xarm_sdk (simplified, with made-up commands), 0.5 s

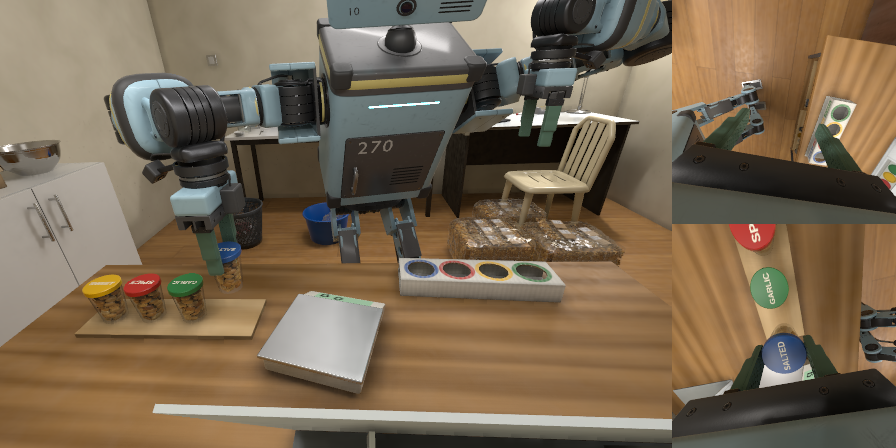R 465 -398 127, 0 0 -100, -97 23 0, 53. L 333 218 241, 0 -1 -100, 94 -33 0, 92. Base. Camera 912 -284 377, -89 13 -44, 17 98 -5
right.set_servo_cartesian([465.0, -397.9, 126.8, 179.8, 0.1, -103.1])
right.set_gripper_position(410)
left.set_servo_cartesian([332.8, 218.0, 240.5, -180.0, 0.4, 70.9])
left.set_gripper_position(711)
base.move(0.0, 0.0, 0.0)

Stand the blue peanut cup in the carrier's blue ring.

right.set_servo_cartesian([407.3, -347.0, 154.0, 179.7, 0.1, -104.3])
right.set_gripper_position(383)
left.set_servo_cartesian([332.5, 218.0, 240.6, -180.0, 0.4, 70.9])
